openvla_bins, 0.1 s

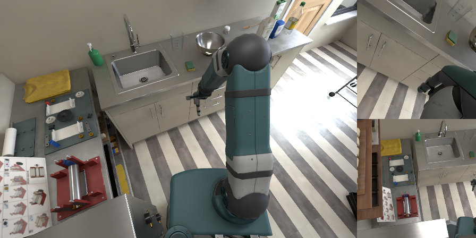R 109 -67 923, 3 75 66, -10 -65 75, 69, tips 15 -12 123, 15 101 125, 6 43 74. Base. Camera 971, 0 -53 -85

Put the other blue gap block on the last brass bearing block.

128 128 128 128 128 128 187 128 128 128 128 128 128 128 128 128 129 128 129
